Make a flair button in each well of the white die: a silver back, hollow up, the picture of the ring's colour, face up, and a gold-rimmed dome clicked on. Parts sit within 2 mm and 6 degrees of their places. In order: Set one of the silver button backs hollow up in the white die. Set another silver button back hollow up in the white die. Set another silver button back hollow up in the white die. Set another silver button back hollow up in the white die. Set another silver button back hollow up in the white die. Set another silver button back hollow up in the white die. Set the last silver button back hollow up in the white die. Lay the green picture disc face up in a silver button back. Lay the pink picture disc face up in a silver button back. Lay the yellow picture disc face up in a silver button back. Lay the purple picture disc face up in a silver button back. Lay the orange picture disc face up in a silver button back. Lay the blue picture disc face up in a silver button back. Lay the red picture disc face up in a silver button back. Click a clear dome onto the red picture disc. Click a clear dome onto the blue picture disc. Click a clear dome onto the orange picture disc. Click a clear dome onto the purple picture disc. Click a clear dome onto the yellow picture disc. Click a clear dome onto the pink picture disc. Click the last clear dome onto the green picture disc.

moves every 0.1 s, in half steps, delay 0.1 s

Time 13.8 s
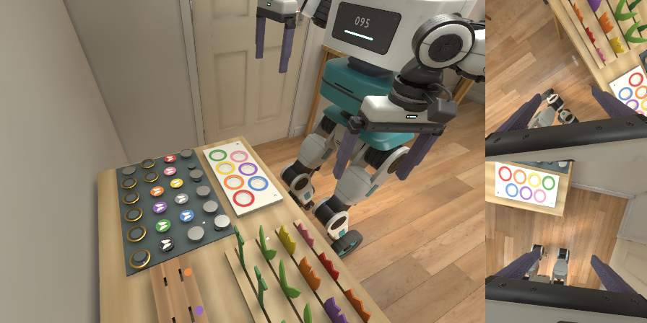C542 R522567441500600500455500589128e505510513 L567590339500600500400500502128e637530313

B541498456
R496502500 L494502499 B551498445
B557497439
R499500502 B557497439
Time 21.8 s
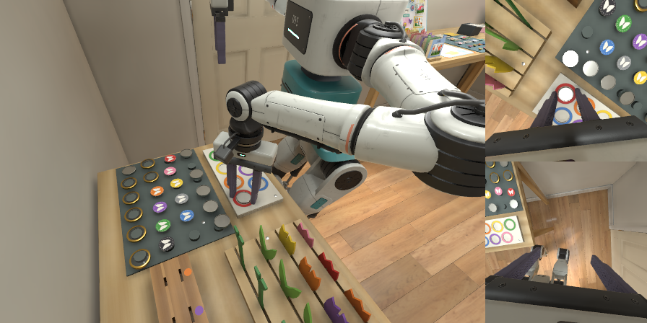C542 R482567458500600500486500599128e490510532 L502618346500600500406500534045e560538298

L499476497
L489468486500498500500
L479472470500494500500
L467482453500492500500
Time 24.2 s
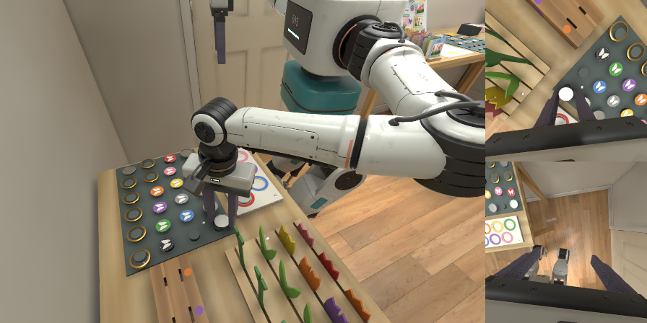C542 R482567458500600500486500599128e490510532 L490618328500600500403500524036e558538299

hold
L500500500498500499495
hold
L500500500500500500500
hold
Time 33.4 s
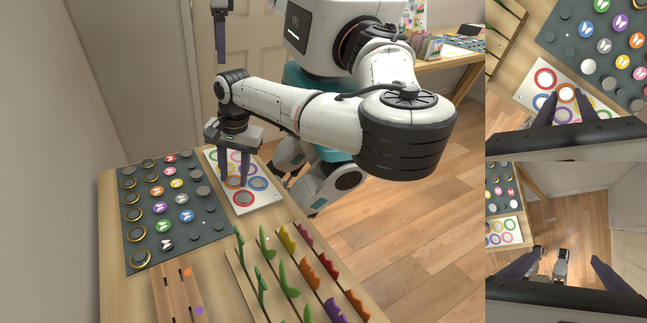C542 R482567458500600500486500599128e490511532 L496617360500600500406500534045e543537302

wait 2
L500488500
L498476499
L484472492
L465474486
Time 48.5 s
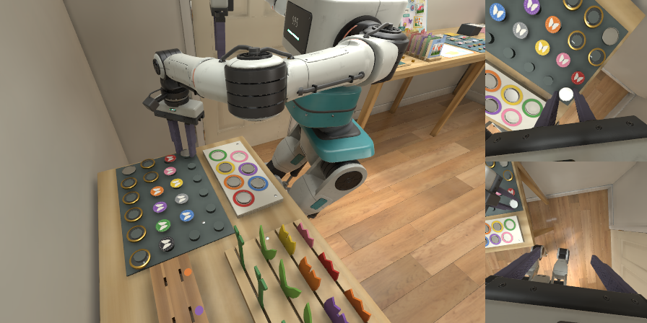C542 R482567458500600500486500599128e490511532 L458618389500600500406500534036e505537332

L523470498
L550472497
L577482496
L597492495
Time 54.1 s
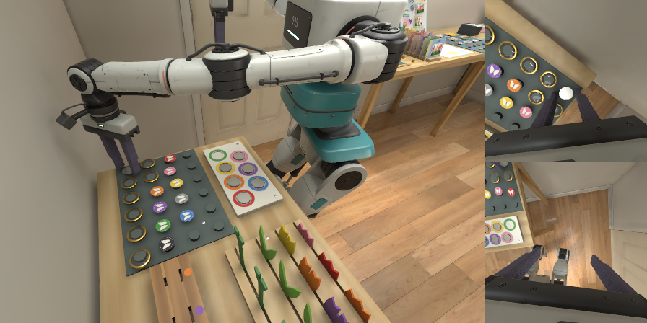C542 R482567458500600500486500599128e490511532 L420619371500600500406500534045e494543358

hold
hold
L500500500500500500487
hold
hold
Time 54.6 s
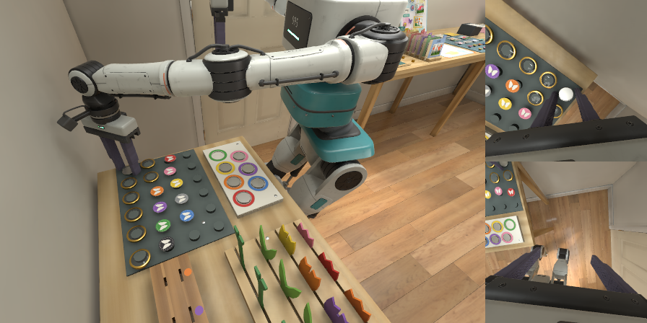C542 R482567458500600500486500599128e490511532 L420620371500600500406500534045e494544358

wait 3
L500500500500500500495
hold
hold
L500480500
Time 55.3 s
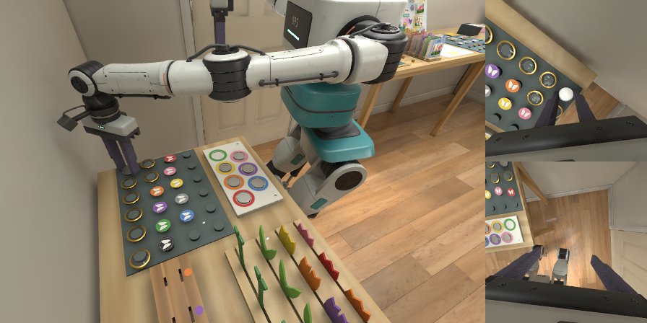C542 R482567458500600500486500599128e490511532 L420620371500600500406500534036e494544358

L504462502
L523460507
L548470511
L572482516
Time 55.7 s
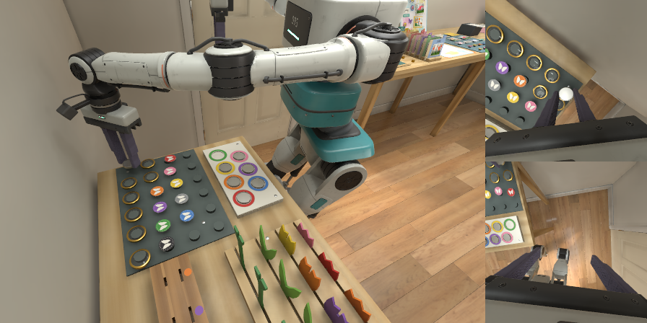C542 R482567458500600500486500599128e490511532 L425612373499600499406500534036e496538348

L589490522e538480419
L598496526e540478428
L602498528
L604500527
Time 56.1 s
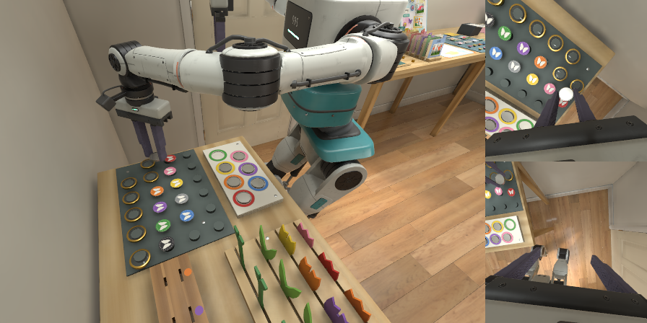C542 R482567458500600500486500599128e490511532 L446611378499600499406499534036e505534332

L604502527
L603502526
L603500526
L595500525
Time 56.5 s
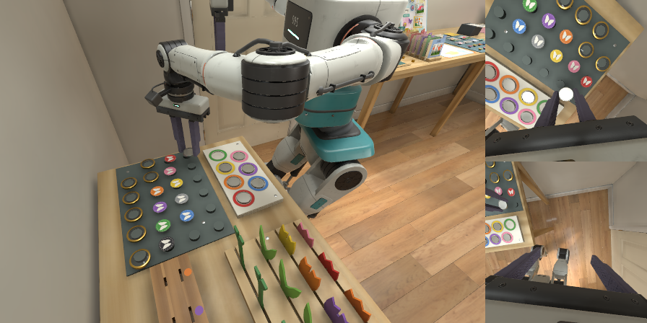C542 R482567458500600500486500599128e490511532 L469611384499600499406499534036e512533323

L582504523
L560512517
L537520511
L517524506
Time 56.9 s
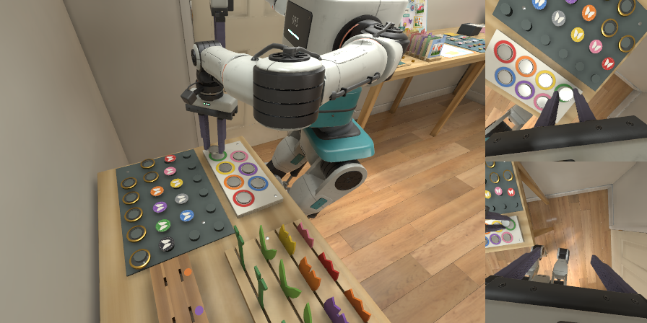C542 R482567458500600500486500599128e490511532 L482613387500600500406500534036e514534320

L505524503
L502520501
L500514500
hold
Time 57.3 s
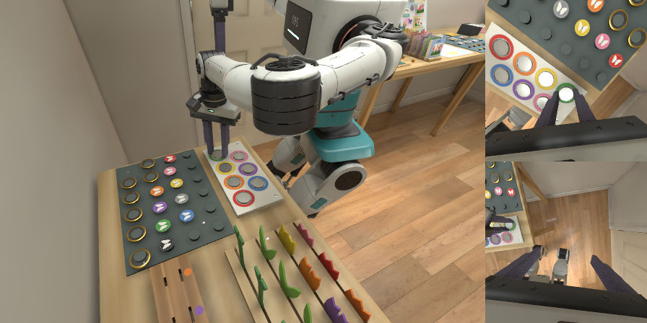C542 R482567458500600500486500599128e490511532 L483617388500600500406500534036e514536321

hold
L500500500
hold
L500500500500500500510
L500500500500500500509
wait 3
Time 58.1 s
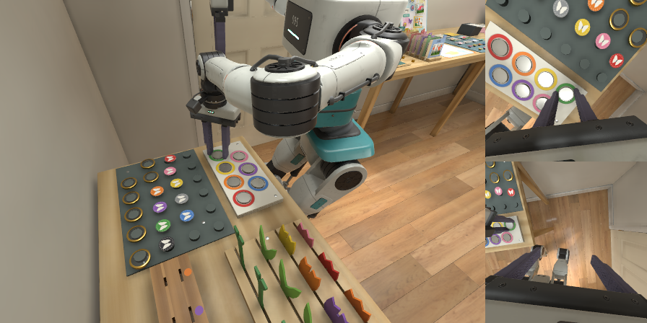C542 R482567458500600500486500599128e490511532 L483618388500600500406500534045e514537321

hold
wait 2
L500488500e500488500
L497474496500500500497e504480497
L490470480
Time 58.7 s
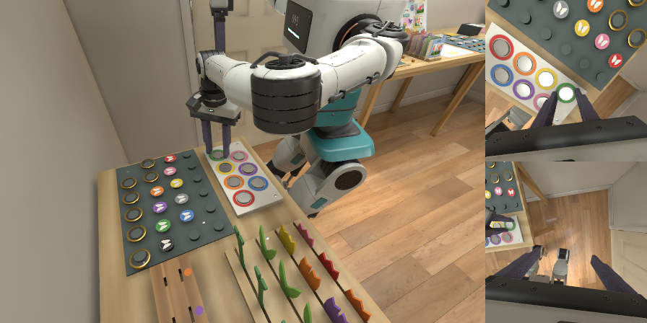C542 R482567458500600500486500599128e489510532 L483615387500600500406500534045e514534320

L484474459
L472482436
L467492420
L463498414
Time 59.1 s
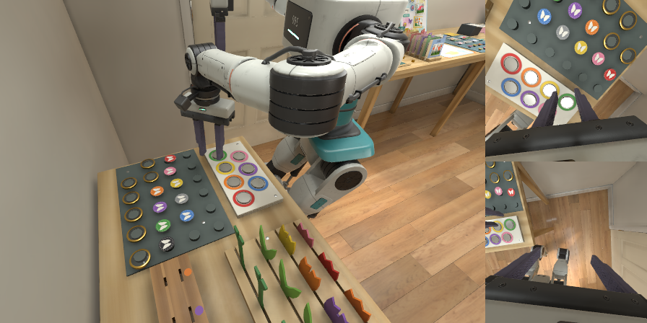C542 R482567458500600500486500599128e490511532 L477611374500600500406500534042e521533314

L463500414
L465500415
L463500414
L463500414
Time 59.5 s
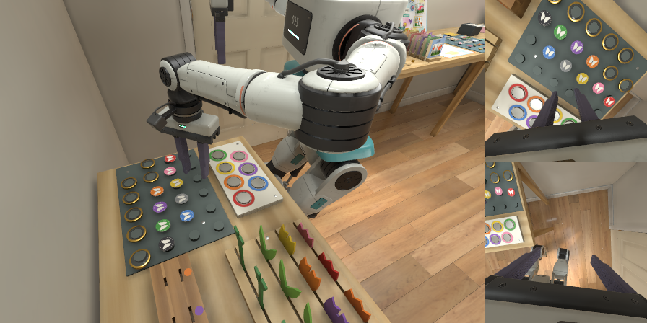C542 R482567458500600500486500599128e490511532 L469611355500600500406500534042e528534310

L463500414e515494492
L463500414
L465500415
L468500423
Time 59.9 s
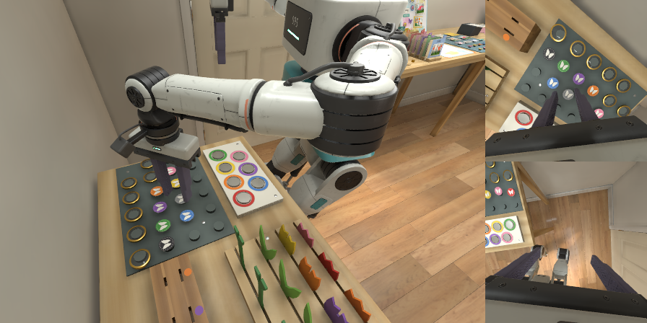C542 R482567458500600500486500599128e490511532 L461611336500600500406500534042e530534308

L472502436
L481508456
L487514472
L493514488
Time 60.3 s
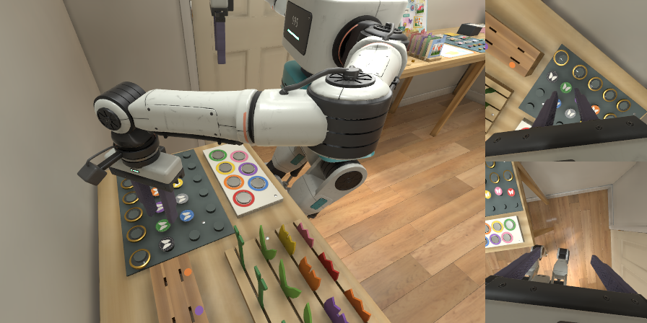C542 R482567458500600500486500599128e490511532 L456612326500600500406500534042e529536309

L499510497
hold
hold
hold
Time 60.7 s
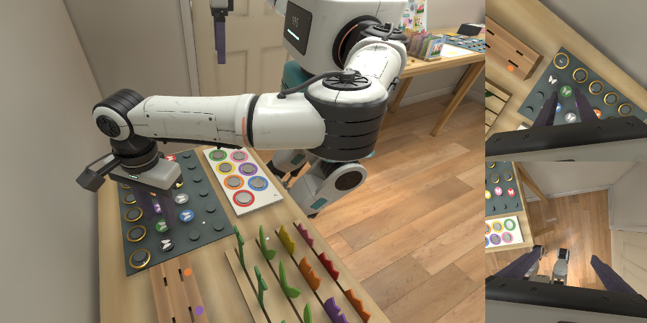C542 R482567458500600500486500599128e490511532 L456614325500600500406500534042e529536309

L500516500
L500528500
L500526500
L500514500
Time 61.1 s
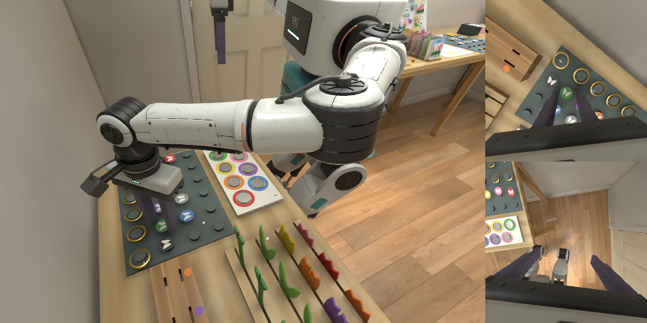C542 R482567458500600500486500599128e490511532 L456618325500600500406500534042e529537309

hold
hold
L500500500500500500486
hold
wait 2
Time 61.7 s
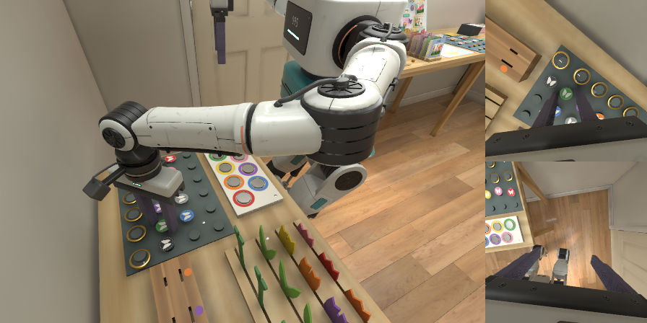C542 R482567458500600500486500599128e490511532 L456619325500600500406500534041e529538309

hold
hold
L500500500500500500496
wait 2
L500484500
L500468504
L508464521
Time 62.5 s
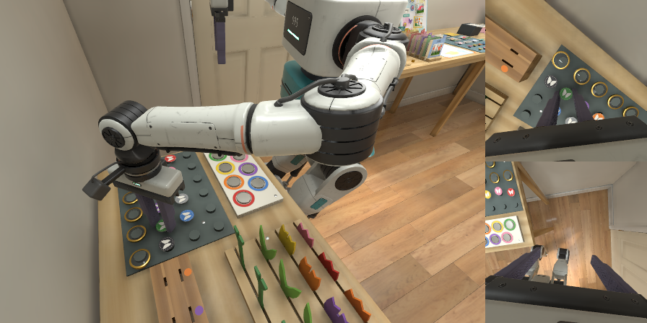C542 R482567458500600500486500599128e490511532 L456616325500600500406500534032e529537309

L518472542
L528482562
L534490578
L535496585e496488503
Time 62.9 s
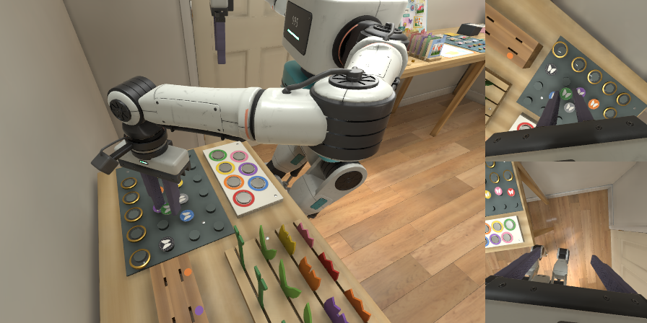C542 R482567458500600500486500599128e490511532 L460611334500600499406500534032e530535308

L536500588
L539500587
L537500586
L536500588
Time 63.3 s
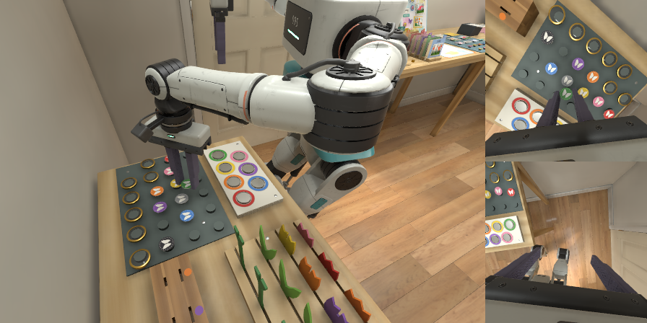C542 R482567458500600500486500599128e490511532 L468611353500600499406500534032e529534309

L537500586
L537500586
L535500585
L532502577
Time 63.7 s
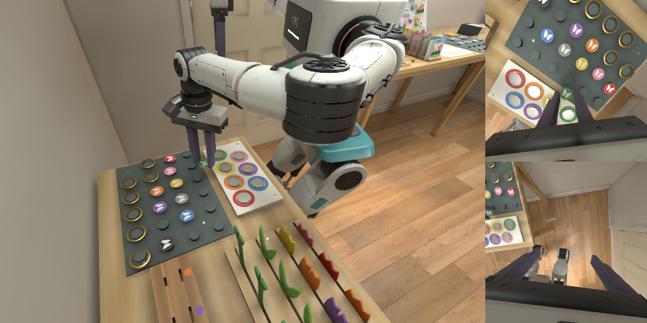C542 R482567458500600500486500599128e490511532 L476611372500600499406500534032e522533314

L528502564e470492526
L520508547
L511514527
L505520513
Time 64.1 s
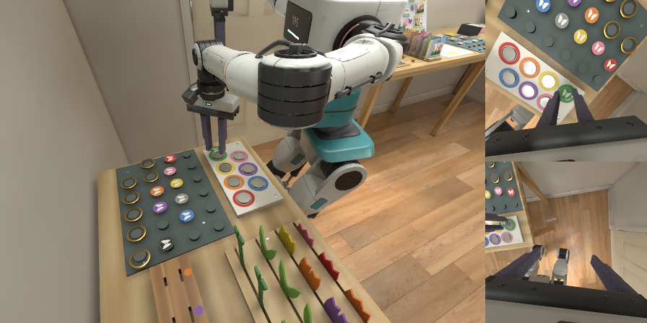C542 R482567458500600500486500599128e490511532 L483612387500600499406500534032e514533321

L503522504
L500518500
L498512499
hold
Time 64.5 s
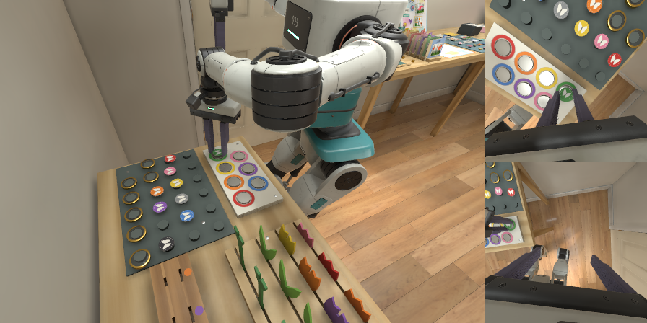C542 R482567458500600500486500599128e490511532 L483616388500600500406500534032e514535321

hold
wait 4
L500500500500500500510
L500500500500500500507
hold
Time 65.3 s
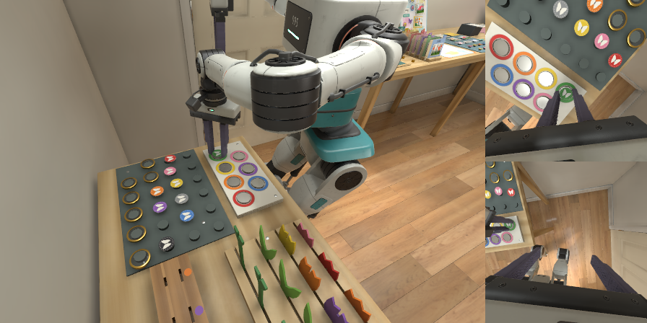C542 R482567458500600500486500599128e490511532 L483616388500600500406500534033e514535321

hold
hold
hold
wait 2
L502488501
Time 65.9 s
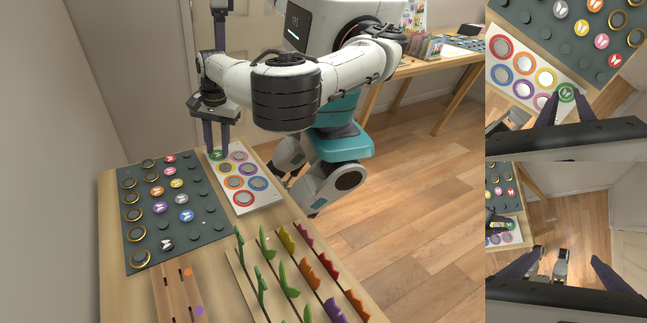C542 R482567458500600500486500599128e490511532 L483616388500600500406500534039e514535321

L498476499500500500504
L481474489
L458478476500502500500
L437486466500504500500
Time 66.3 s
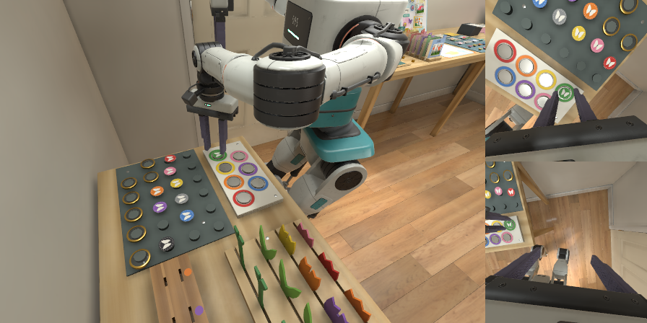C542 R482567458500600500486500599128e490511532 L480612386500600500406500534039e514534320

L422496459
L417500455500502500500
L419500455500504500500
L426500461499504502500
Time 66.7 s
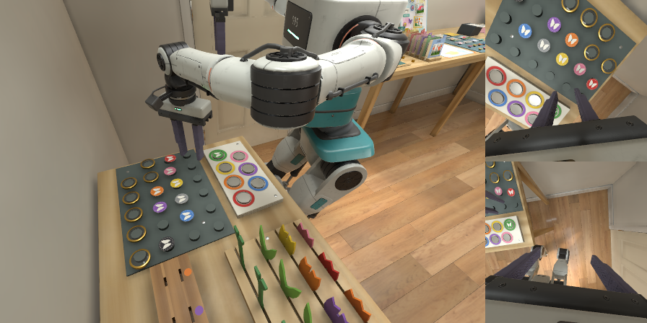C542 R482567458500600500486500599128e490511532 L463611377501600500407501537043e513534321

L435502465499504502500
L454510476e486500516
L474516485
L487514494
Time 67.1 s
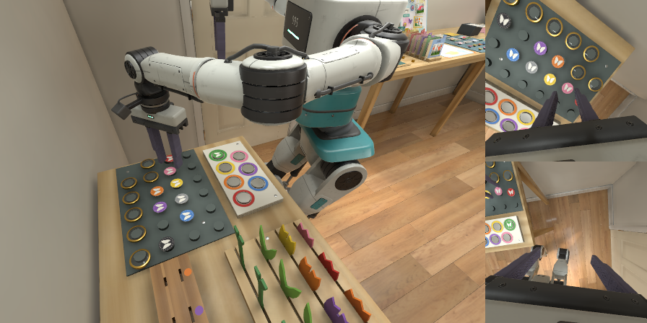C542 R482567458500600500486500599128e490511532 L451613370501600500408501539043e510535325

L496510498
hold
hold
hold
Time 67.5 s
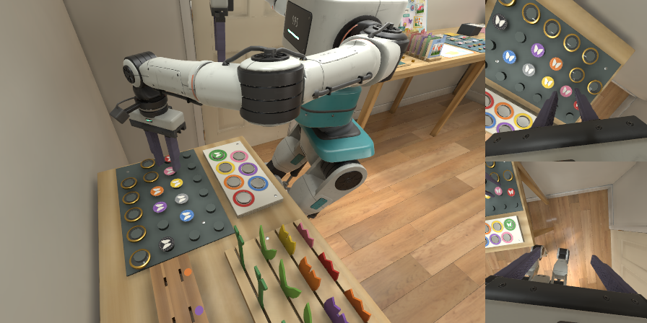C542 R482567458500600500486500599128e490511532 L450614370500600500408500539043e509536326

hold
L500514500
L500528500
L501526498
L499514497
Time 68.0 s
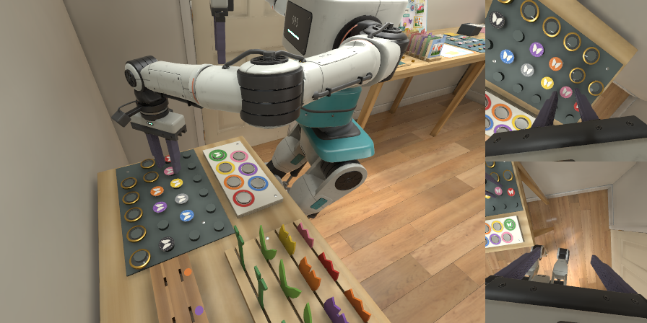C542 R482567458500600500486500599128e490511532 L450618370500600500408500539043e509537326

hold
hold
L499500502500500500485
hold
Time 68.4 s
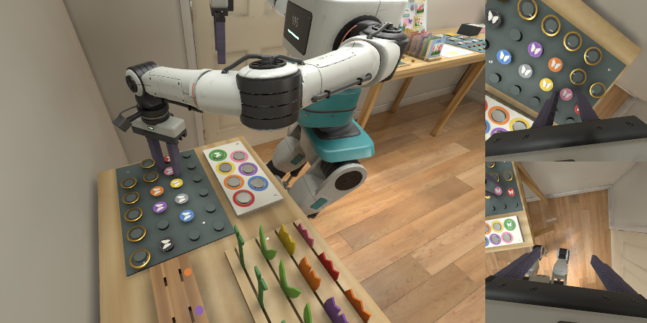C542 R482567458500600500486500599128e490511532 L450619370500600500408500539043e509538326

hold
hold
L500500500
hold
L500500500500500500496
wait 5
L500484500
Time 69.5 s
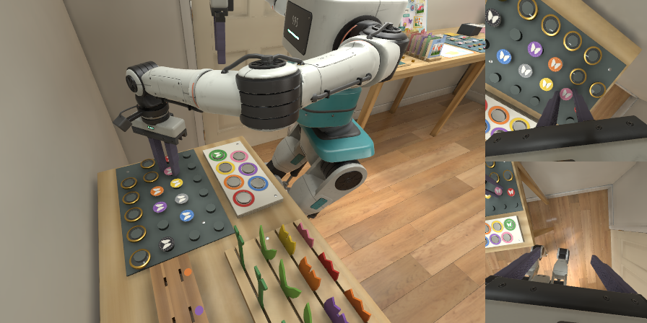C542 R482567458500600500486500599128e490511532 L450619370500600500408501539032e509538326

L504468502
L523466508
L548474516500498500500
L571482522
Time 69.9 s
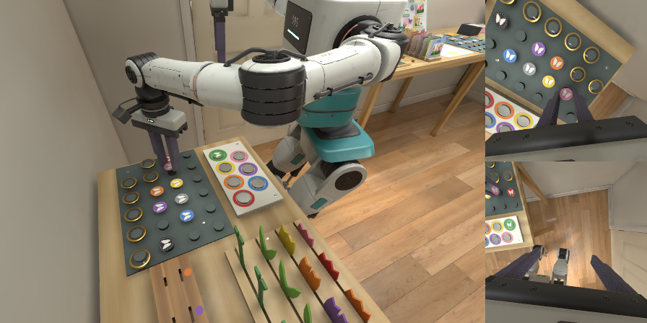C542 R482567458500600500486500599128e490511532 L452614371500600500408500539032e510535325

L590490529500498500500
L597496533501496498500
L599498533e522492482
L599500533501496498500e518494486
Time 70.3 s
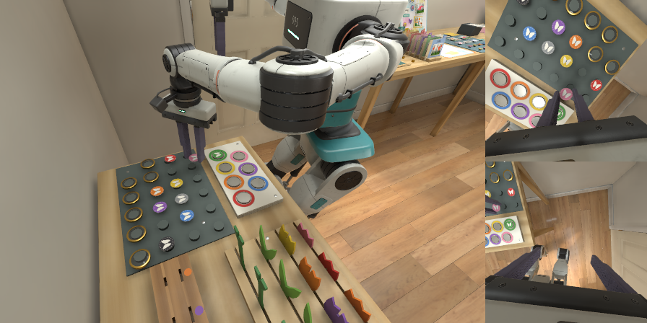C542 R482567458500600500486500599128e490511532 L470611377499600500407499537032e517534318

L597502533501496498500e513498491
L588502530501496498500e511496492
L574502526
L553506518501498498500
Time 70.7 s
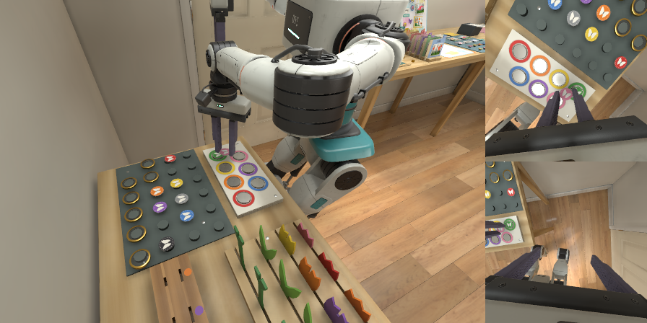C542 R482567458500600500486500599128e490511532 L493611384499600500406499534032e521532315

L532514511501498498500
L514522504
L504522502
L500518500
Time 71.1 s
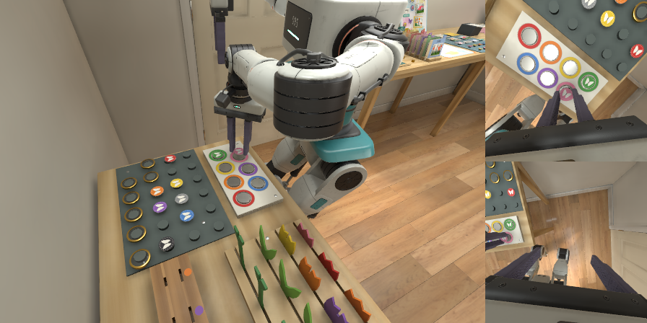C542 R482567458500600500486500599128e490511532 L499614386500600500406500533032e520535315

L500512500
hold
hold
L500500500
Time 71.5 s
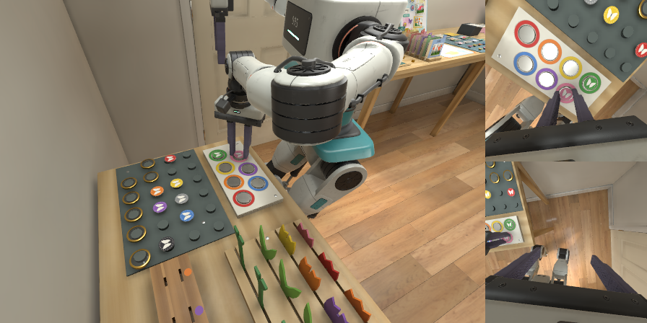C542 R482567458500600500486500599128e490511532 L499616386500600500406500533032e520535315

hold
L500500500500500500510
L500500500500500500507
hold
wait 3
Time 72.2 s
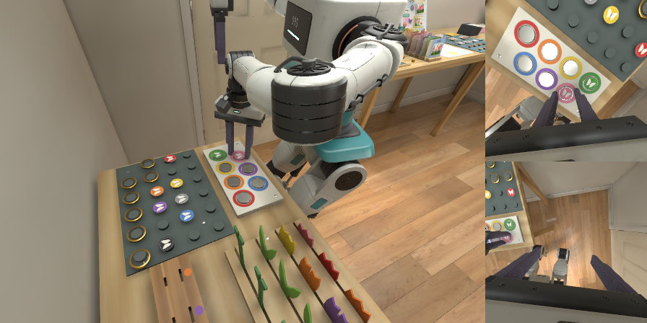C542 R482567458500600500486500599128e490511532 L499616386500600500406500533042e520535315

hold
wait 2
L500488500
L496476498500500500503
L479474488500498500500
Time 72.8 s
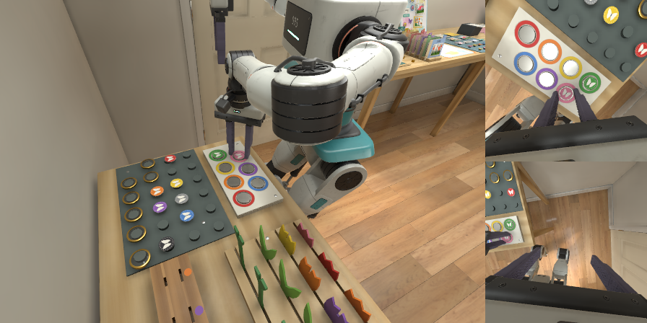C542 R482567458500600500486500599128e490511532 L499615386500600500406500533039e520534315

L460478472498494499500
L438488458500494500500
L423496448500494500500
L418500444500492500500e503498499
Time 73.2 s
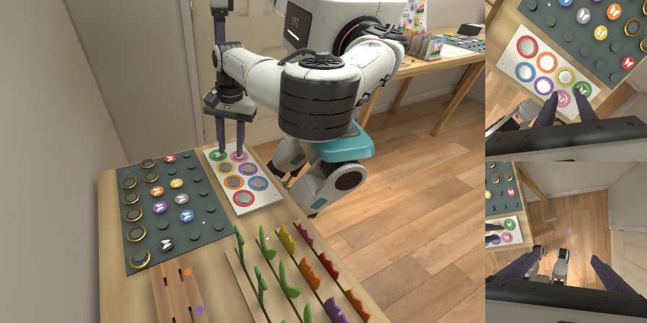C542 R482567458500600500486500599128e490511532 L491611381500600500405500530042e523533313

L415500445500492500500e496498503
L415500445499494502500e493500506
L419502447499494502500e486502511
L426500450499492502500
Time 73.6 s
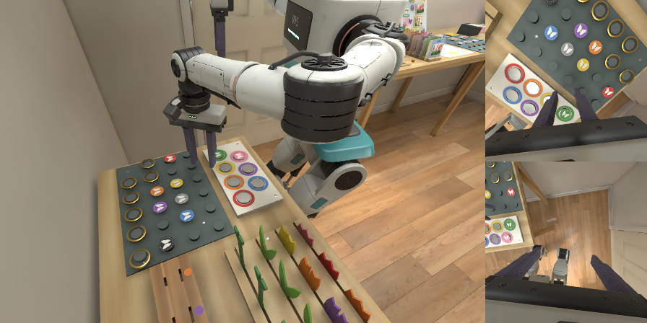C542 R482567458500600500486500599128e490511532 L472611369501600500403501525042e522533313

L436500457499492502500
L455508470
L473516483499496502500
L488516492
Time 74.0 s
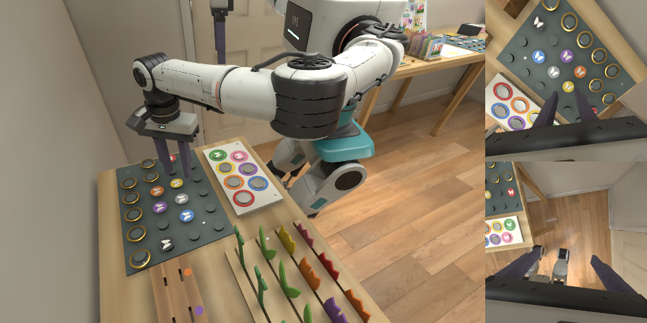C542 R482567458500600500486500599128e490511532 L458612359501600501402501520042e519535316

L496510498
hold
hold
hold
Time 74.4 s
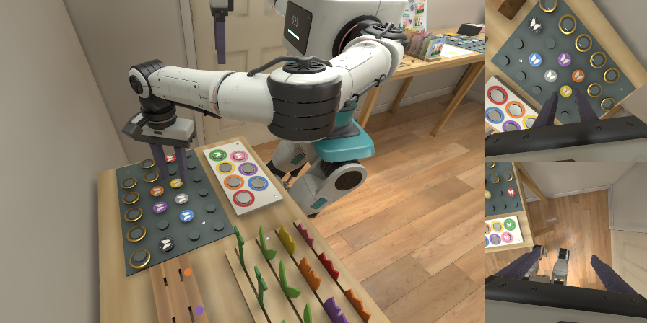C542 R482567458500600500486500599128e490511532 L457614358500600500402500519042e519535316

hold
L501514498
L501528498
L500526500
L499514502
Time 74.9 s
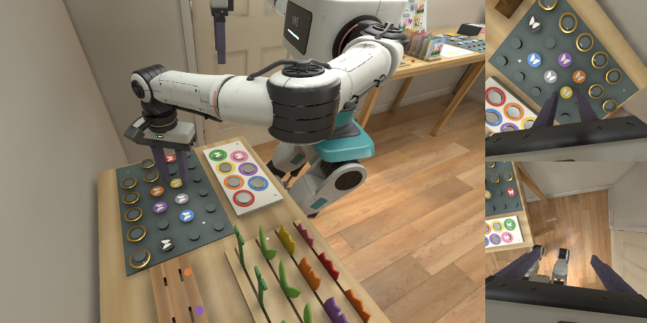C542 R482567458500600500486500599128e490511532 L457618358500600500402500519042e518537317

hold
hold
L498500499500500500486
hold
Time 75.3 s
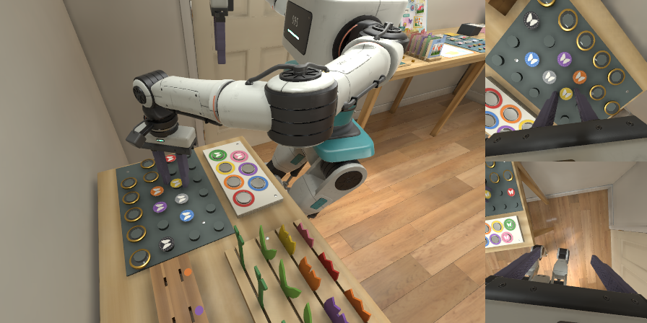C542 R482567458500600500486500599128e490511532 L457619358500600500402500519042e518537317

L500500500
hold
hold
hold
L500484500
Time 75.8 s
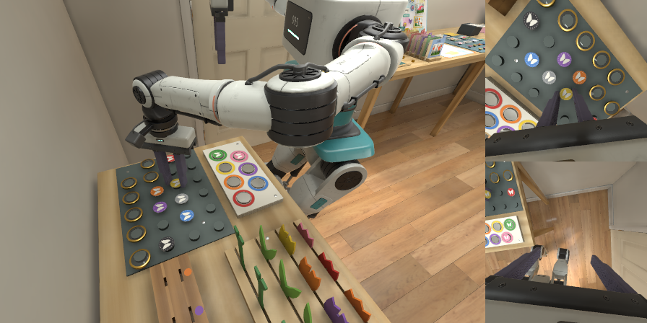C542 R482567458500600500486500599128e490511532 L457619358500600500402500519032e518537317

L504468502
L520464509500504500500
L540472519500506500500
L560482528500508500500
